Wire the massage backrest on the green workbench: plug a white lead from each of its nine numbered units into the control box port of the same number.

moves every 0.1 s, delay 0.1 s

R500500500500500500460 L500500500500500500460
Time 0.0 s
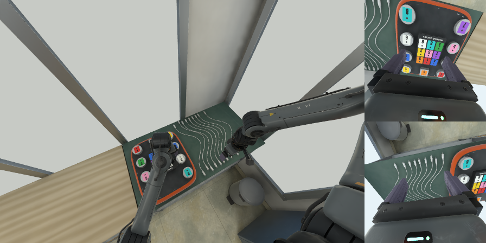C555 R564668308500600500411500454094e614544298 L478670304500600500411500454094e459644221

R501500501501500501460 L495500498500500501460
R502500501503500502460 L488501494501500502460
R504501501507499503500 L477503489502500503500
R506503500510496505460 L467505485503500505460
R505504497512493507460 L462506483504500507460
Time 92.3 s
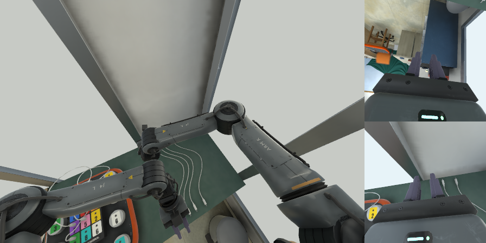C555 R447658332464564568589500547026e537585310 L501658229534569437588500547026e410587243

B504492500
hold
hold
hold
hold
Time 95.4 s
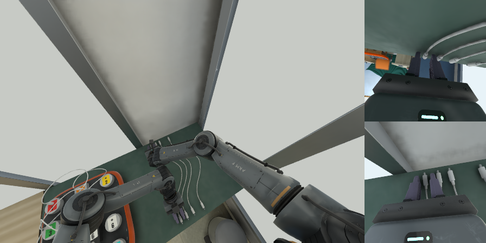C555 R442709339464564568588500547026e524609296 L497709235533569436589501546026e429611245

hold
R500501499499500500474 L500501500500500500474
hold
hold
R500501499500500500500
hold
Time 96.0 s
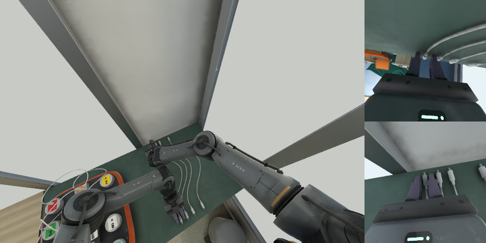C555 R442709338464564568588500547011e524609296 L497709235533569436589500546016e429611245

hold
hold
hold
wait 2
R500493500 L500493499
R500484500 L500484498e491489502
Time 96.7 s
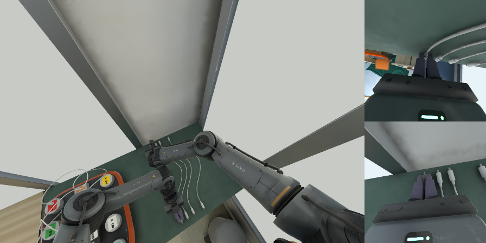C555 R442708338464565567588500547009e525608296 L497708235533569436589500546010e428610245

R499475502e504481512 L500475500e488484503
R499471502e505479513 L499471501
R499473501e506482511 L499474500500500500500
R501480500 L500480499
R500490500 L501490499
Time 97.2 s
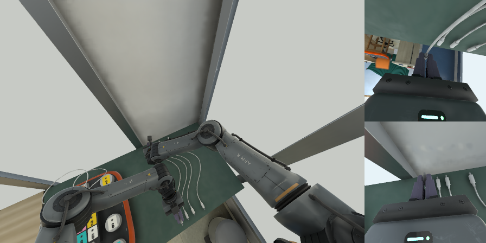C555 R442696339464564567588500547009e527601302 L497696235533570437588500547010e423604246

L501497500
R500500500
hold
B499501500
B492506500
B480514500
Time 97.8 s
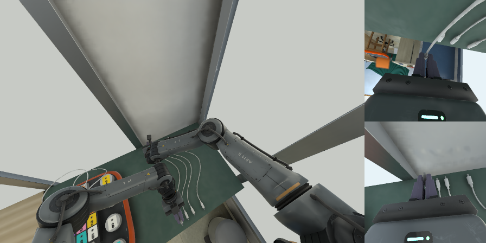C555 R442694339464564567588500547009e528599303 L497694235533570436589500546010e422602246

B468522500
B461527500
B460527500
R500500500 B466523500
B478515500
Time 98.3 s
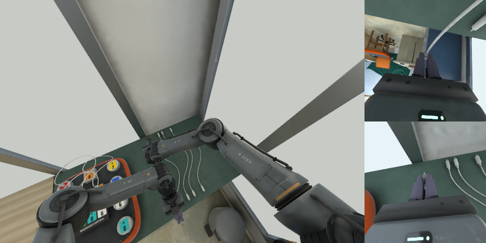C555 R442694338464565567588500547009e528599305 L497694235533570436589500546010e422602249

B491506500
hold
hold
hold
hold
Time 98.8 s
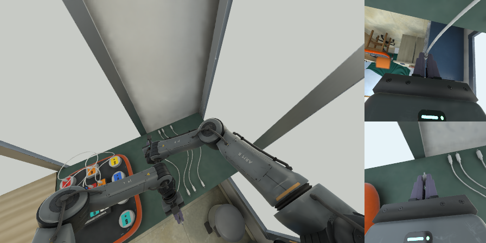C555 R442694339464564567588500547009e528599303 L497694235533570436589500546010e422602246

hold
hold
R500495500 L499495500
R500489500499500501500 L497489500500500499500
R500479502498501503500 L491480501501500497500
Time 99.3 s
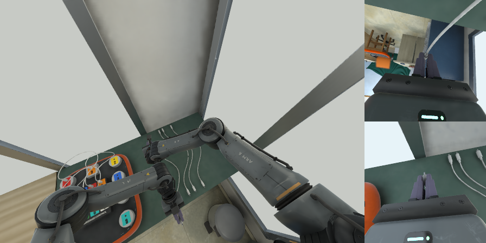C555 R442692338464565567588501547009e529598304 L496692235533570437589500546010e421601246

R501471502497501505500 L484472501503500496500
R502465502496502507500 L475465502504499494500
R502462502494503509500 L468462502505499491500
R503461502491504511500 L460461503508500489500
R504462501489504513500 L453461504510500487500
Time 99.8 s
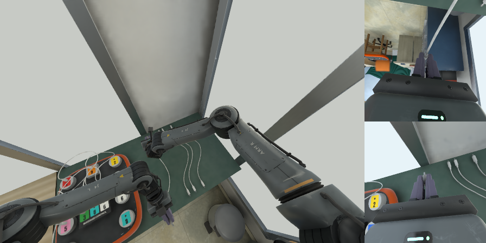C555 R444673339457566562589519542010e541589311 L481673236544571444587483546010e399588234

R504464498486505515500 L447464504512499486500
R503468496484506516500e531491509 L441468504515499485500
R503478493481507516500e529497506 L437477504519500486500e463474433
R503486489479507516500e528505503 L436486505522500487500e473480432
R503494485478507515500e525510501 L438494506523499489500e482488437
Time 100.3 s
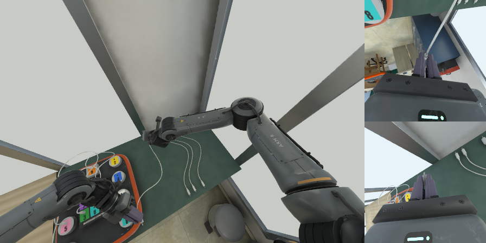C555 R445659337445568548583551522010e554585315 L453659238561571465579451537010e379576207

R502499481477508514500e521513499 L440499506524499491500
R500500477476509512500e516514498 L442500506526500494500
R500501474475508511500e514512498 L444500506526500497500
R500501472475508509500e510513497 L447501505526499500500
R499500470475509507500e506512497 L451501504526499502500
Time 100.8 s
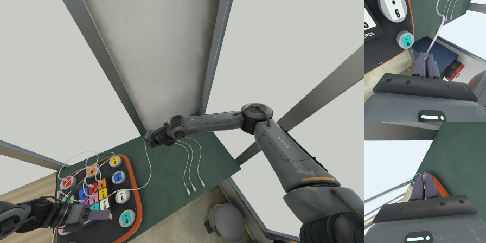C555 R446658323434571524567571477010e566593315 L418658242570571504571430506010e373572171

R497500467475509505500 L453500503526499505500
R496500463474509503500 L455500504525499508500
R494501458474509501500 L461500505524500510500
R491500454475510500500 L467500506523500512500
R486500449475510498500 L473500508521499515500
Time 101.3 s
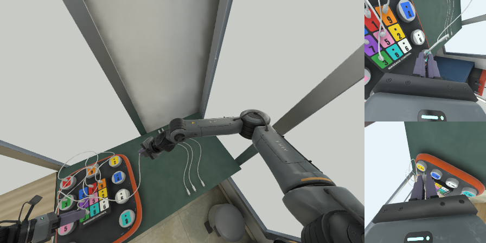C555 R444658304432573503557555439010e566598313 L396658244561571535579443478010e376573155

R482501448476509496500 L480500508519499516500
R478501451478509495500e467509492 L488500508517499517500
R477502455480509495500e466508491 L495502507514499516500
R477506460484507495500 L502506506511499515500
R477511466486506495500 L507510505508500514500
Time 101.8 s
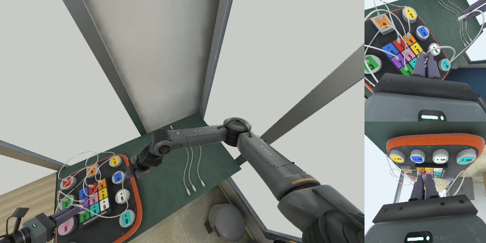C555 R432659276437576482545517413010e547606308 L389659248536572559592482466010e381575140

R476515471489505496500 L510514505506500511500
R477519477492504496500 L513517506504500509500
R481521483494503497500 L515518506503500507500
R484520488496503498500 L513518506502499504500
R489519493 L511518505501500502500
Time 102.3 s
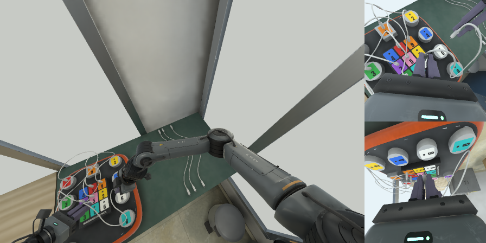C555 R420669264441577475539500408010e534613299 L396668251525572565594499465010e380576143

R492517496 L507516504
R496513499 L504512502
R499508500 L501507500
L500503500
hold
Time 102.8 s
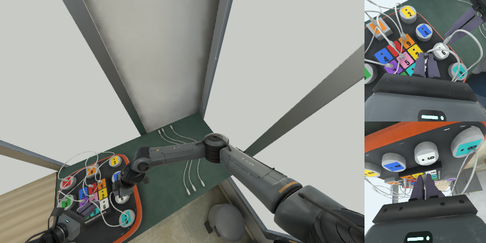C555 R418675263441577475539500408010e532615297 L398674252524572565594500465010e378577147

R500500500
hold
hold
R500502500499500500500 L500502500
R500505500 L500505499500499500500
R500509500 L500509499
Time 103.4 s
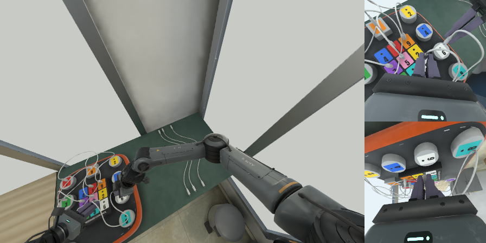C555 R418676263441577475539500408010e532615297 L398674253524572565594500465010e378578147

R501512500 L500512499
R501513500 L500513500
R501513500 L501513500
R500512499 L500512499
R500510500 L500510499
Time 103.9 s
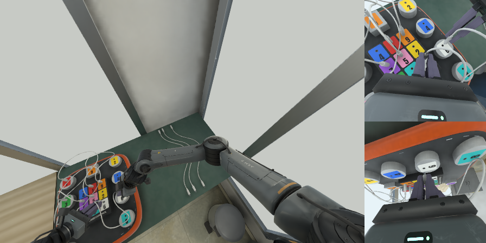C555 R418683263441577475539500408009e532618295 L398681252524572565594500466010e377579151

R501508500 L500508500
R501507500 L500507500
R501506500 L501506499
R501506500e499499500 L501507498500500500500
R502506500
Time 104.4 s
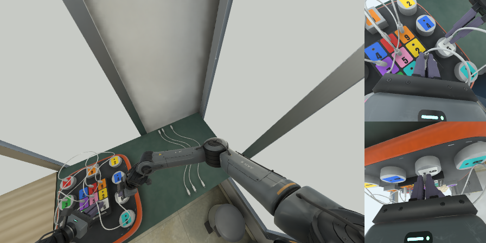C555 R418686263440576475539500408009e533620294 L398684252524571566594500466010e377580153

hold
hold
R503508500 L501509497
R503511500 L502512496
R505514500 L502514496
R506516500 L502515495
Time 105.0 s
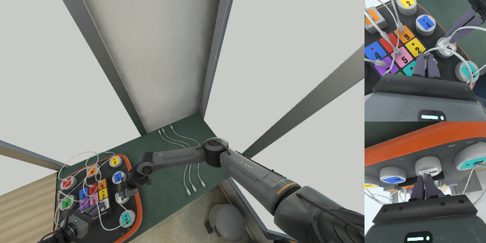C555 R418687263439575474539500408010e534620294 L398686252524570567594500466010e377581154

R507516500 L502515494
R508514500 L503516493
R508515500
hold
hold
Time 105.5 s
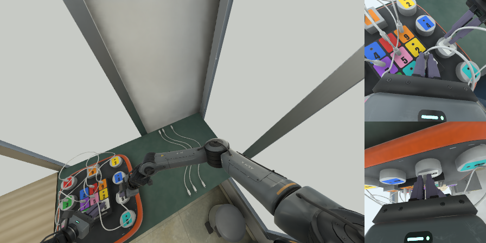C555 R419688263438574474539500408010e535621294 L398686252525568568594500465010e377582153

R505509500 L502510495
R503505500 L501504498
R501501500 L500501499
R500499500 L500499500
hold
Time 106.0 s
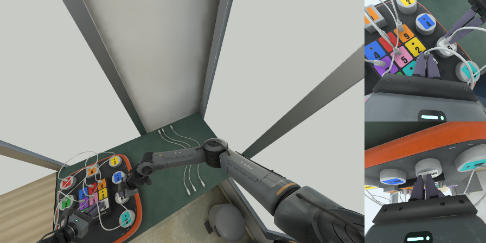C555 R418687263440576475539500408010e533620294 L398685252524571566594500466009e377581153

hold
R500499500500500500510 L500499500500500500510
R500500500500500500509 L500500500
hold
hold
hold
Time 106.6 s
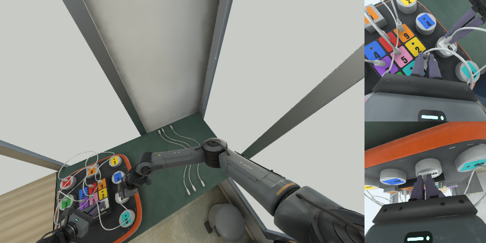C555 R418687263441577475539500408010e532620293 L398685252524572565594500466020e377581154

R501500500 L499500499
R504496502 L498496496
R507491503 L497491492
R511482505 L496484488
R513475506 L495477486
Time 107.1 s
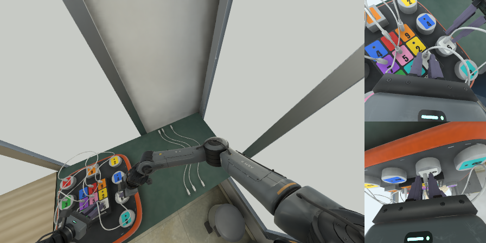C555 R420685264441577475539500408019e534619295 L397683251524572565594500466019e377580151

R513469506 L494471487
R512467506e511485515 L493469489
R510469507e509484513 L493471492500500499500
R509473509501499501500e508486511 L494474495499500498500
R510475514504498502500 L495477497498500496500
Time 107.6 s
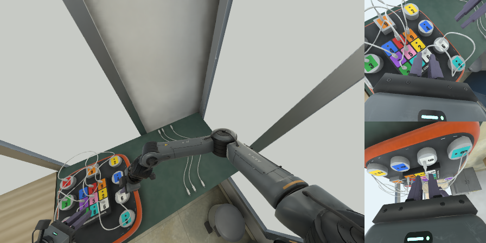C555 R427669267441576475538500408019e540613302 L394668244524572566594500466019e383576136

R512477520506497502500 L497479498497501493500
R514482526508496503500 L500483500496501491500
R514489531511494505500 L503490501494500489500
R515496536514493506500 L509496502492500486500
R515499541517492506500 L513499502490500484500
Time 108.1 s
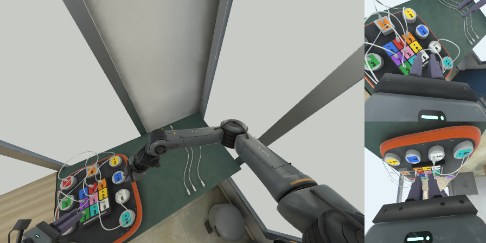C555 R434658281437576482545518413019e552605309 L393658243536572559592481467019e383575136

R515501545520491505500 L520500502486501483500
R514501547523491504500 L526500502483501482500
R512500547525490503500 L531500501480500483500
R511500546526490502500e516485506 L535501499478500485500
R509501543527490500500 L539501498476501487500
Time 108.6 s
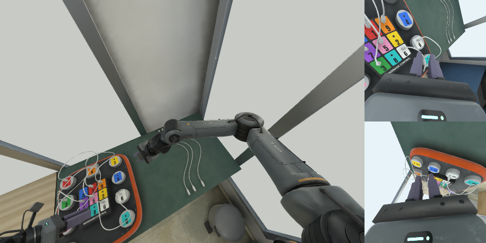C555 R441658306432574502556553437019e564598313 L407658244559571537580445478019e377575151

R508501539527490498500 L543500499474501490500
R506500533527490496500 L547500500473501493500
R505500529527491494500 L550500501473501495500
R504500524527491492500 L553500501473501498500e498501557
R503500520526491491500 L555500500473501501500e503503559
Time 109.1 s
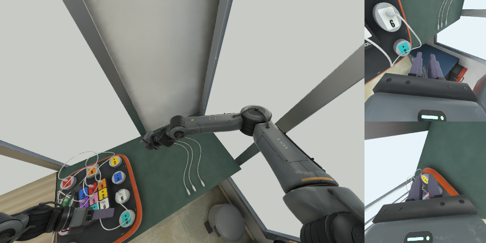C555 R445658324434571524567570477019e565594315 L429658244570571504571430507019e373577171

R503500518525491489500 L557500500473501505500e509505564
R503501516525491486500 L560500498473501508500
R502499513524492484500 L561500498474500510500
R502500510523493483500 L561501496476500512500
R501502507520493483500e473487498 L558501495479501514500
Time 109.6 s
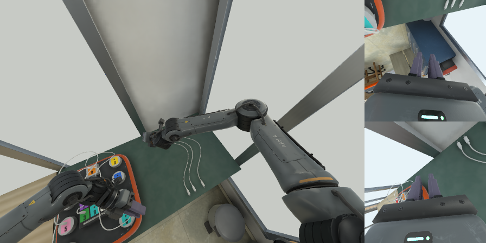C555 R446658333444568547582553521019e558587316 L461658243563570467577449538019e380580207

R501505505518493483500e471489495 L554504494482501515500
R499514504515494484500 L548513494485500515500
R498526503512496486500 L542524493488500513500
R498538503509497488500 L534536492491501511500
R497546504507497490500 L527543492493501509500e541524524
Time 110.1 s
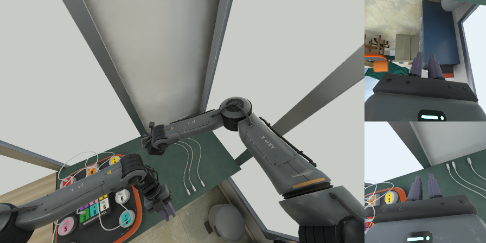C555 R446665336458565563589515543019e543584313 L489664240543570443586486548019e403589238

R497549505505498492500 L518545493496500507500e533521516
R496549505503499495500 L510546494498500505500
R496546504 L505544495
R498542502 L503539496
R500531501500500500500 L501529498
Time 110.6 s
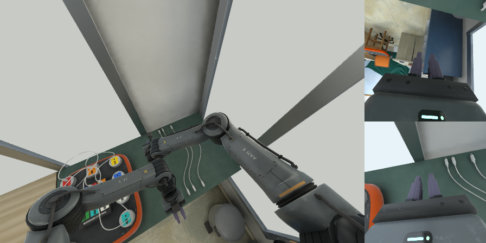C555 R444692339464565567588500547019e529599304 L499690236535569437588500548019e422603246

R500519500 L499518500
R499508500 L499508501
hold
hold
hold
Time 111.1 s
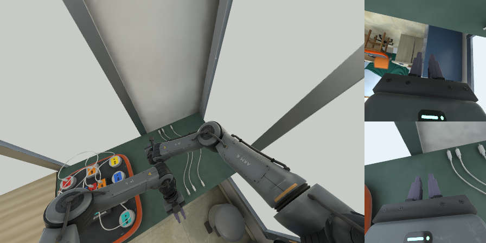C555 R444700339464565567588500547019e528602301 L499697236535569437588499548019e424606245

B503496500
B509486500
B518473500
L503500504500500500500 B525463500
B527459500
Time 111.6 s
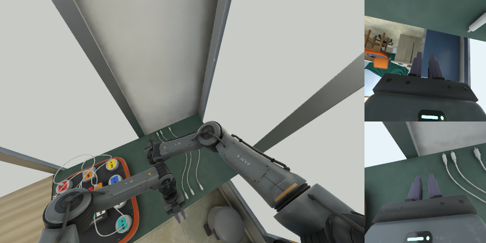C555 R444700339464565567588500547019e527602299 L498697236535570437588500548019e422606243

B525462500
B520471501
R499501498 B511484501
hold
hold
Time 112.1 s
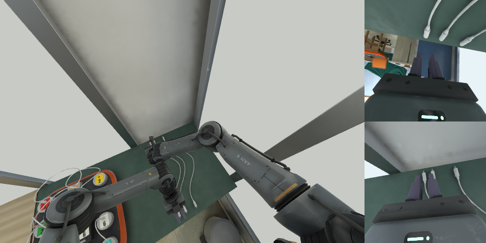C555 R444699340464565568588500547019e527602301 L499697237535570437588500548019e424606245

hold
hold
hold
hold
hold
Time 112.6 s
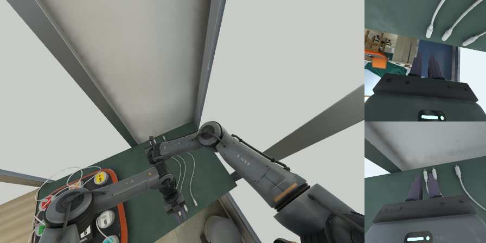C555 R444700339464565567588500547019e528602302 L499697236535569437588500548019e424606245

hold
hold
Le502491505
Le504482510
Le505479511
Le506482510
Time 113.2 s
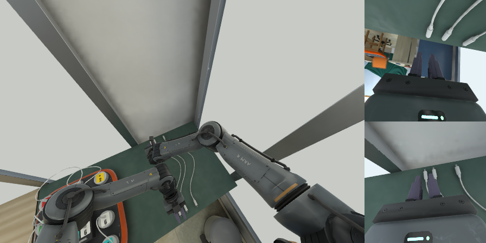C555 R444700339464565567588500547019e528602301 L499697236535570437588500548019e425600248

R498502503 L498503503
R496506507 L496508507
R494511510 L494513510500501500500
R493514512 L493518512
R494515511 L494520511
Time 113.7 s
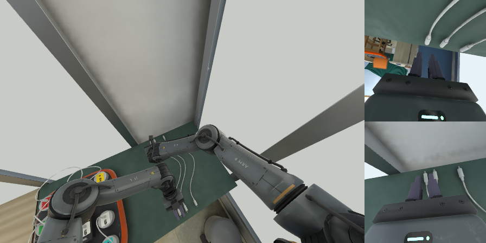C555 R442704344465565567589500546019e525606298 L496702240534569437588500547019e430599251

R495514508 L495519508
R497511504 L497515504e511504503
R499508501501501500500 L500510501
L500505500
hold
